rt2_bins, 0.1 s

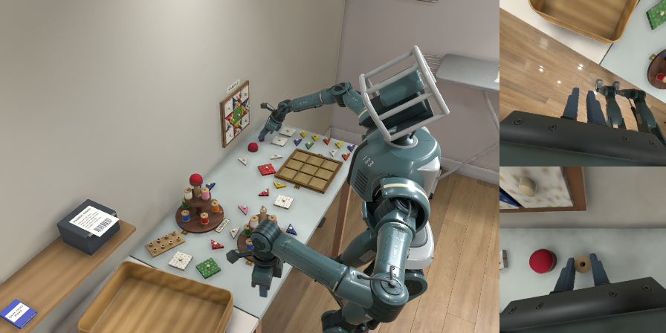R 528 -630 33, 54 -6 -84, -11 -99 0, 28. L 390 429 246, 0 0 -100, -9 -100 0, 15. Base. Camera 316 1167 1241, 12 -78 -61, -99 -14 -1

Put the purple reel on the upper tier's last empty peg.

0 128 128 131 128 128 128 254 128 128 128 128 128 128 219 128 128 128
